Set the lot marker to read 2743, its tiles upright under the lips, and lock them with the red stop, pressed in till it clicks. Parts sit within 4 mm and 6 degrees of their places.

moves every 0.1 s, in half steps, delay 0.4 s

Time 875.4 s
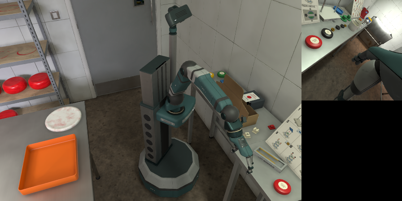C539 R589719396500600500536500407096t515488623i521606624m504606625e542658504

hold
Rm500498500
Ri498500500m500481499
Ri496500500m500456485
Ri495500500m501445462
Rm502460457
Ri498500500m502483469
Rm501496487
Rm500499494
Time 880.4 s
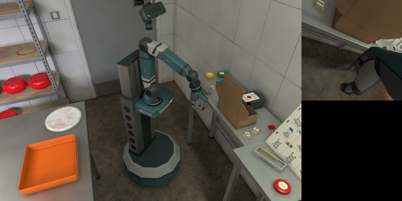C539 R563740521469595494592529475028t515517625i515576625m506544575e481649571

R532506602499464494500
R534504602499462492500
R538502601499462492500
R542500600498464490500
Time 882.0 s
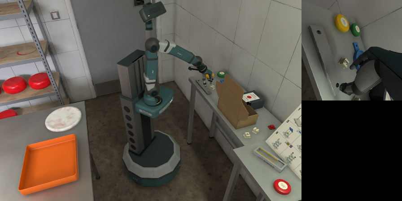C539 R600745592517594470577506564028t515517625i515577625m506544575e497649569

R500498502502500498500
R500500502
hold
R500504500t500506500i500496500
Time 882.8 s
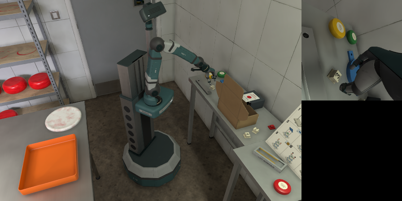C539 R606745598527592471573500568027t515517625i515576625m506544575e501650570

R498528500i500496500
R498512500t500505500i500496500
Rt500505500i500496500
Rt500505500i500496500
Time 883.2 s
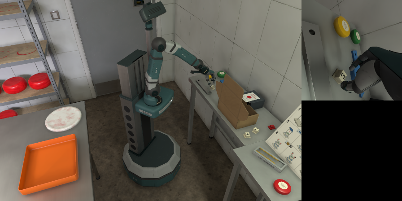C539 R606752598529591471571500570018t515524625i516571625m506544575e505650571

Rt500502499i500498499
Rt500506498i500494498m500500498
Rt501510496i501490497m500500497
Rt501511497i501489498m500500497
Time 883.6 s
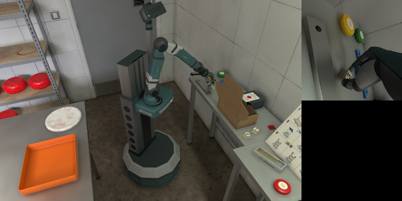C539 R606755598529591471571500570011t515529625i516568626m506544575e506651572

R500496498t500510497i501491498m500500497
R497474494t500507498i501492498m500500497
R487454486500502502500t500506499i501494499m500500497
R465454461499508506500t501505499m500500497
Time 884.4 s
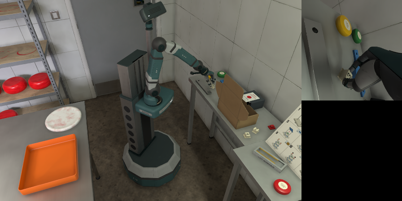C539 R604749596528591470572501569010t515530624i515567625m506544569e499649569

R446500398499528516500
R453500392499530516500m500500501
R458502387498534514500t500504499
R465500382500536512500
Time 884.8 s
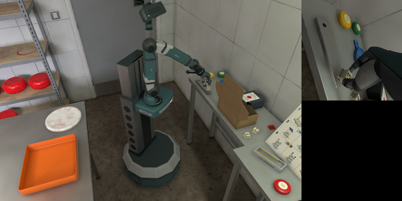C539 R590746580516593467580508559011t515530624i515567625m506544565e484649566

R475500378500538510500i500496499m500500501
R485500375499536506500
R492500373498536502500
R500500372498534498500
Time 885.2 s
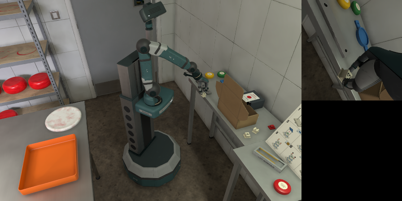C539 R580746560499594466590516541011t515530624i516567625m506544566e478649568

R507500373495532497500
R513502374495528495500
R515500376495526493500
R519500377492522491500
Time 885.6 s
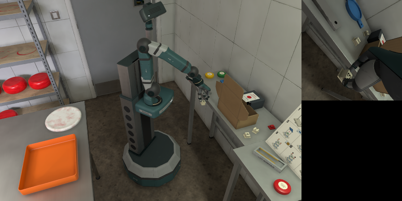C539 R577746537488594468597518517011t515530624i515567625m506544567e483649569

R524502378492520491500
R526502380493518493500
R530502381493516493500
R533502385493514493500
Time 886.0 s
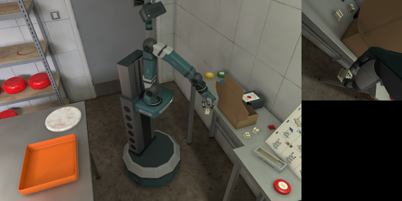C539 R581746514485594469599515497011t515530624i515567625m506544567e494649564

R537502386493512493500
R542504389493512493500
R546504391493510493500
R551504394493508495500
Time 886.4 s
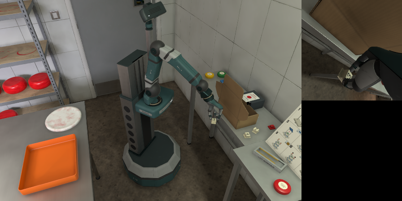C539 R587746491485593467598510484011t515530624i515567625m506544567e505651554

R553506395493506495500
R557508397495506495500
R558508399495506495500
R558512401495504495500
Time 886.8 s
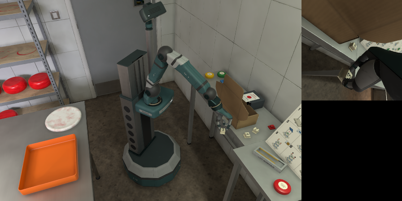C539 R596747469486593465597505476011t515530624i515567625m506544567e516657542

R553520408495504495500
R539534432495502497500
R522542462497502496500
R509530482503506495500
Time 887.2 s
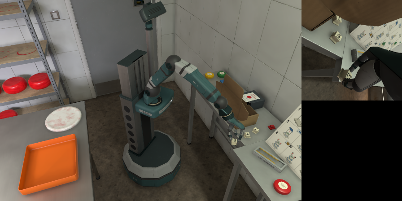C539 R607748448487592463596502472011t515530624i515567625m506544567e528668529

R503514491511514494500
R501502494517520493500
R501502496521526490500
R499500494522530488500
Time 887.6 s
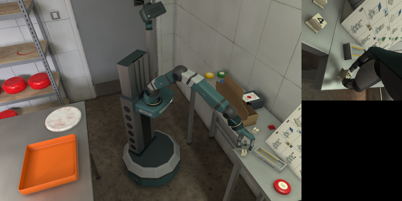C539 R614754437488592462595500470011t515530624i515567625m506544567e534677521

R499500494522532488500
R497500494520532486500
R497500496518530487500
R497500496514526489500
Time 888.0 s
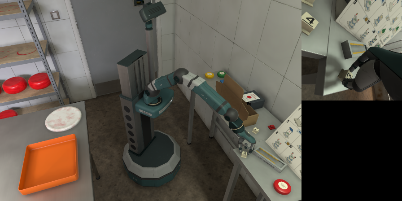C539 R615755436488596476589500455011t515530624i515567625m506544567e534679519

R500500498511518492500
R500500498505510495500
hold
hold
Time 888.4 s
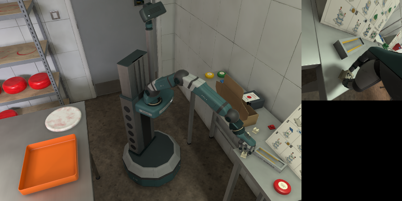C539 R614755436494599492577500437011t515530624i515567625m506544567e535681518

hold
Rt500502500i500498500
Rt499500500i500499500
Rt500498500i500502500
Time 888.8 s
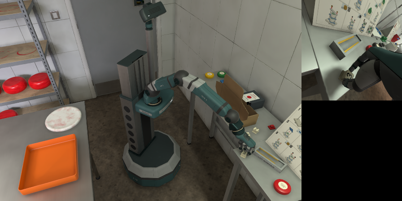C539 R614755435496600495573500432012t514529624i515568625m506544567e534681518

Rt500496500i500504500
Rt500491500i500508500m500500502
Rt501492500i500505500m500499503
Rm500500505
Rm500500505
R500486500
R500462500m500500502
R500432502
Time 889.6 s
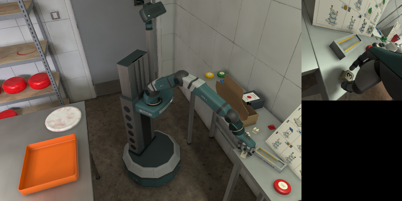C539 R614755435496600496573500432023t515521624i515574625m506543569e534681518

R500408502
R503394504
R505390505
R508392509500498502500
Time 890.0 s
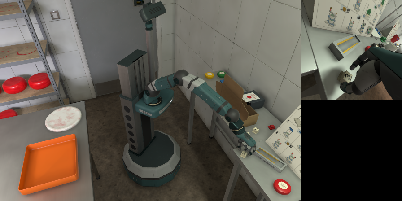C539 R614750435496600495573500432024t515520624i515574625m506543574e533679519

R513392514500496502500
R521396525500494500500
R528404536500492500500
R539422552500488500500
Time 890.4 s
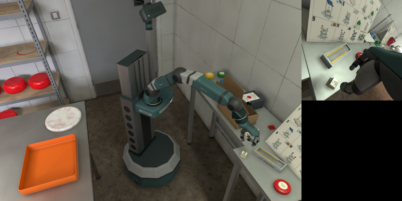C539 R615729436497600496573499432024t515520624i515574625m506543574e533677520

R552450568500484502500
R561474583498482502500
R562492591498480500500
R557498598498480500500
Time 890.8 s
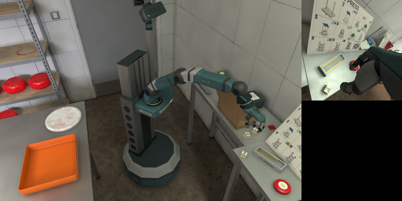C539 R620708442496600495577500436024t515520624i515574625m506543574e537680521

R554498600498480500500
R552500603498478502500
R548500603498478502500
R543500606498480500500
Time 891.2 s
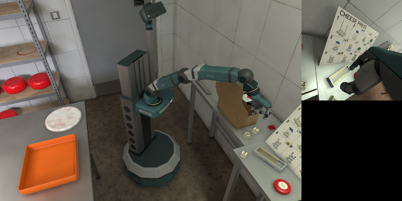C539 R631703459496600493585500447024t515520624i515574625m506543574e541678528

R537500609498480500500
R531498610498480500500
R529500611498478500500
R523500612498478500500
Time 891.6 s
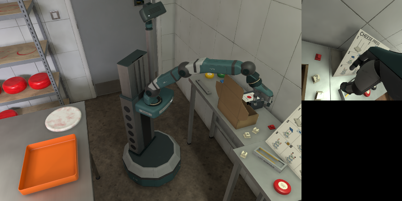C539 R641703479496600491592500460024t515520624i515574625m506543574e542674537

R518500615498478500500
R511500614498480500500
R508500614498480500500
R502498615498478500500
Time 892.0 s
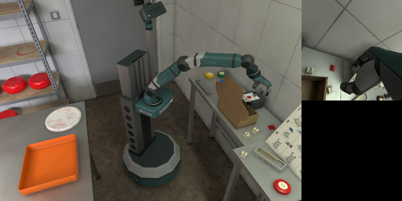C539 R648703501497599489597500475024t515520624i515574625m506543574e540669546

R498498616498478500500
R491500615498478500500
R489502613498478500500
R486518608500480500500
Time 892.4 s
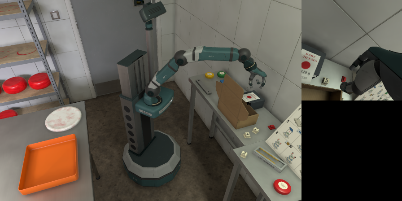C539 R650703523499599487599500489024t515520624i515574625m506543574e536664554

R484544596500482500500
R485570578500486502500
R487590557500490502500
R492602538500492500500
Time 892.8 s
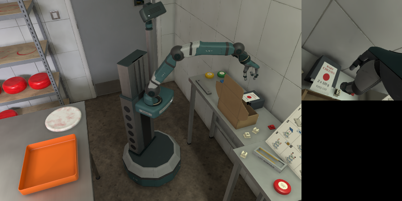C539 R648703546501599485600499505024t515520624i515574625m506543574e531660561

R495608527
R497608517500496500500
R498608511
R499598506
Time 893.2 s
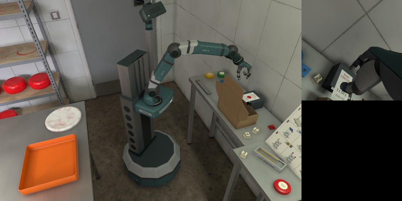C539 R645719560502599485599500514024t515520624i515574625m506543574e528658565

R498578502
R500550500
R500522500
hold
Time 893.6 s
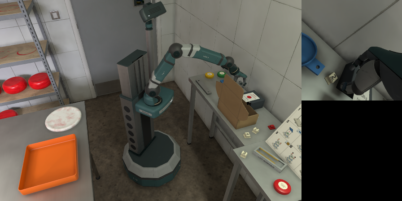C539 R645741563502599485599500517024t515520624i515574625m506543574e533661565

hold
hold
R507506495t500505500i500495500
R515514491500502500500
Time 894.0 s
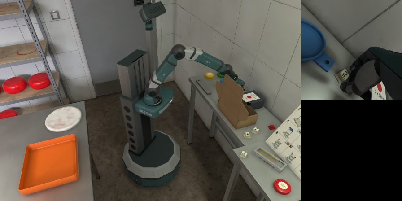C539 R645750563503599485599500517024t515520624i515574625m506543574e535662565

R513522494i500495500
R506522497t500504500i500495500
R500516500t500504500i500495500
Rt500504500i500495500
R500500500t500504500i500495500
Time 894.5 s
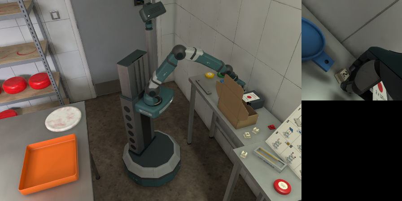C539 R646752562502599485599500516018t515524624i515570625m506543574e537663565

Rt499500500i500499500
Rt500504499i501495499
Rt500509497i501491497m500500497
Rt501512497i501489497
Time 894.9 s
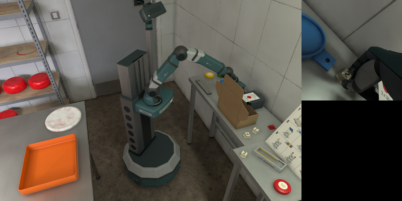C539 R647755562502599485599500516012t515527624i515565626m506543574e538664565

Rm500500497
Rt502512497i502489497m500500497
Rm500500497
Rm500500497
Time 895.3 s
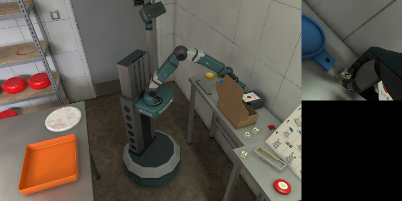C539 R647755562502599485599500516010t515528624i515563625m507543572e538664565

Rm500500497
hold
R498496500m500500497
R492480510500498500500
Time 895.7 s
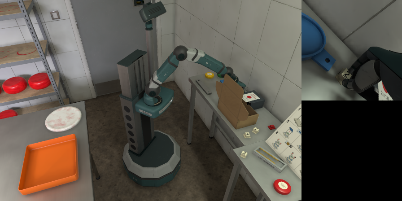C539 R647755562502599485599500516009t515529624i516563625m507544568e538664565

R481460521500496500500
R466440538500494500500m500501498
R452430551500490500500
R445426560500488500500
R443428567500488502500
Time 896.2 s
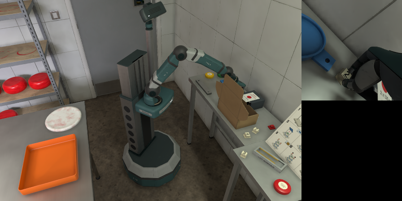C539 R646752563503599485599500517009t515529624i516563625m507544564e535662565

R441430567500486502500
R441430567500486500500
R441430569500486500500
R441430571500486502500
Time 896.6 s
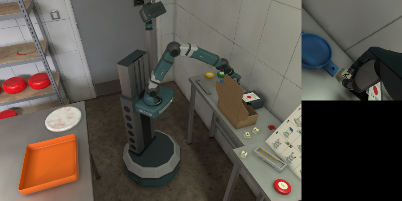C539 R636738574504599485597499524010t515529624i516563625m507545563e522655568

R441430569500484502500
R441428569500484502500
R441428569500484502500
R441428571500482502500
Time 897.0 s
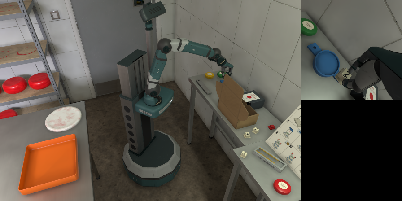C539 R624724587506599485594499534010t515529624i516563625m507545563e508651570

R441430571500482500500
R439428571500482500500
R439428569500482502500
R439430571500480502500
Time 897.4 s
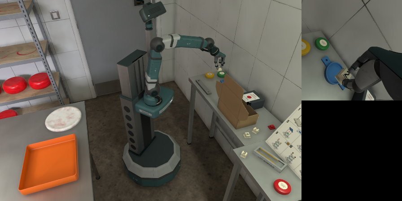C539 R612709600507599486590500544010t515529624i516563625m507545563e498649569

R441430571500480502500
R439430571500480502500
R439428571500480500500t503512497
R441432569502480500500
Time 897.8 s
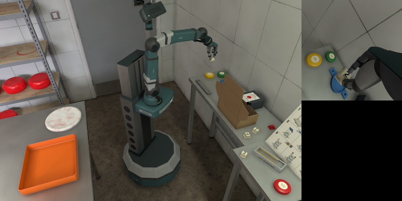C539 R600695613509599487583500556010t515529624i516563625m507545563e491649568

R451444557500484500500
R463460543500488502500t500509498i501492498
R480478526i500497499
Rt498495503i499504503m499499512
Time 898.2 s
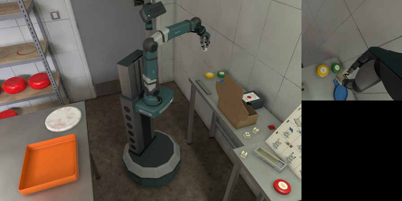C539 R589680627511599488574500567010t516529624i516563625m507545563e490649567

Rt498496503i499504503
R498500502t498499502i499502502
R500500500t499504500i500496500
Rt500505500i501495500
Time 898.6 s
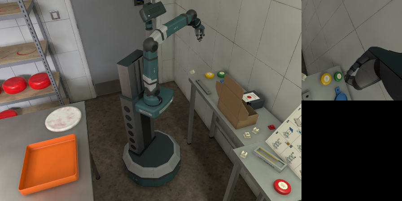C539 R583673634511599489569500572000t517540622i517553623m507544563e490649568

Rt500505500i501495500
Rt500504500
Rt501505498i501494498m500500499
Rt501510496i502489496m501500497
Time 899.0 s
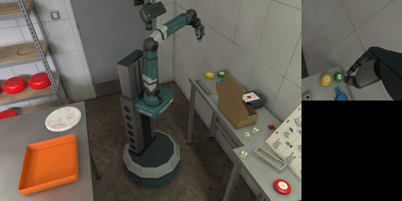C539 R583673634511599489569500572000t515538624i516555626m506544574e490649568

Rt500505498i500494498
Rm500500497
Rt500504499i500495499m500500497
Rm500500497
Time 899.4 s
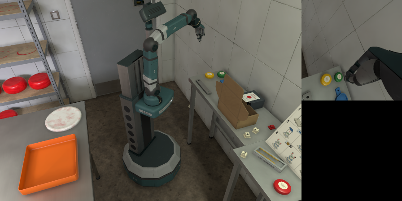C539 R583673634511599489569500572000t515541624i517552626m506544574e490649568

Rt501504499
Rt501504499i501497499
Rt501504499i501499500m500500501
Rt500503499m500500502
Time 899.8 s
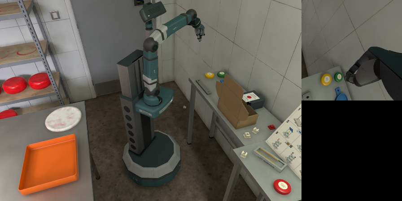C539 R583673634511599489569500572000t515541624i517551626m506544570e490649568

Rt500504499m500500503
R496500503t500505498i500497499m500500502
R484500513499500508500t500498499i499504500
R469500530499502516500t500486500i498516501m500500502
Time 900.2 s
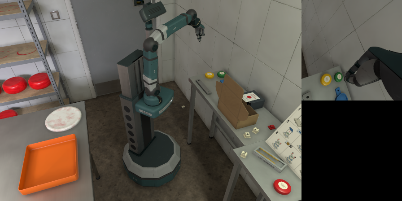C539 R583673634511599489569500572000t515540625i517551626m506544569e490649568

R451500547498504525500t500477500i498523501m500500503
R440500561499506529500i499520500
R430500567497506529500
R427502571495508529500
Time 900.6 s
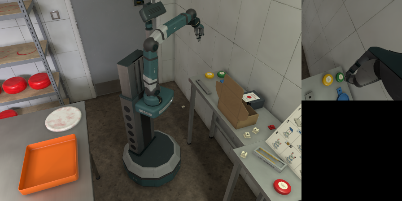C539 R580673636506599489569504572000t515537624i517556626m506544572e492649569

R425502572493508528500t500499500
R423502574490508526500
R423502574490506524500
R427502569487506520500i500499499
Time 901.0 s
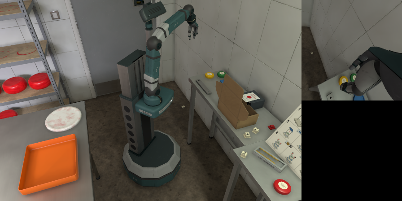C539 R566673649486598487570519569027t515518624i515576626m506544574e497649575

R437502558489506516500t501501500
R451502545492504512500
R472500525495502507500
hold
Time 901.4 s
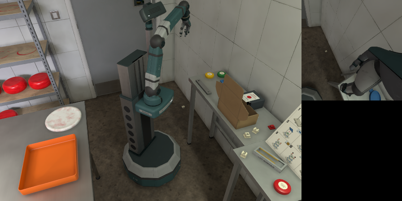C539 R551673662469593481569536563027t515517624i516576626m506544574e503652585

hold
R498500500
hold
hold
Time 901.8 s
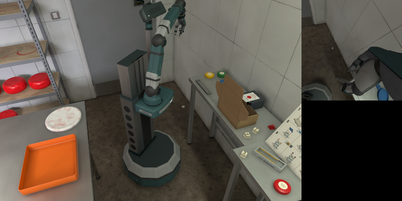C539 R545674668463590478568542560026t515518624i516575625m506544574e504654591

hold
R502500498 B500500501
B500500502
B500500504
R502500498500502500500 B500500505
R504500497 B500500506
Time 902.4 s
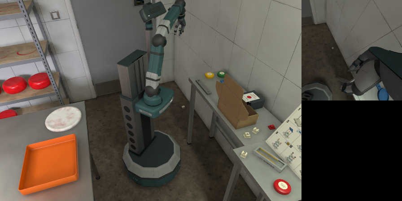C539 R545674668463590478568542560026t515518624i516575625m506544574e504654591

R505498495500502500500 B500500507
R507498495500502500500 B500500508
R509500494 B500500510
R511500492500502500500 B500500511
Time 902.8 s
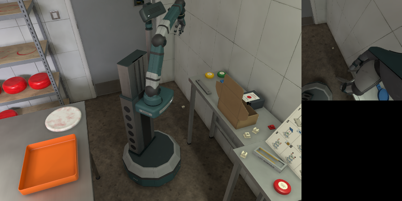C539 R544674669463590478567542561026t515518624i516575625m506544574e504654591

R511500492500504500500 B500500512
R512500490500504500500 B500500512
R516500487500504500500 B500500513
R518500487500506500500 B500500515
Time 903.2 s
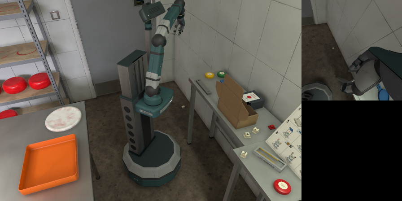C539 R543674669464590477567542561026t515518624i516575625m506544574e504654592

R516500487500506500500 B500500516
R518500487500506500500 B500500516
R522500484500506500500 B500500517
R522500484500506500500 B500500518
